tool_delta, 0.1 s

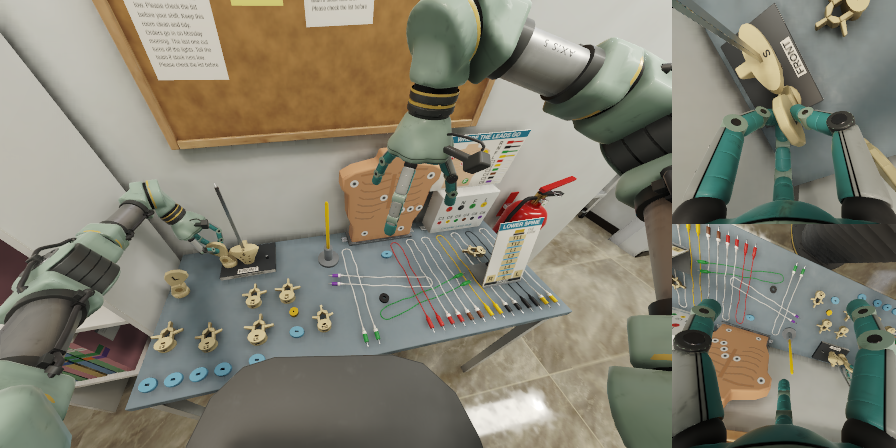R 126 250 325, 0 100 0, -100 0 -2, 142, tips 0 -82 147, 71 41 147, -71 41 147. L -399 573 489, 40 92 5, 18 -3 -98, 7, tips 0 16 146, 7 -6 143, -7 -6 143. Base. Camera 1470, 0 69 72, 100 0 0

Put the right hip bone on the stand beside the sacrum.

R500500500t500500500 L500500501500500500493t500499500i499500500m501500500 B500500500
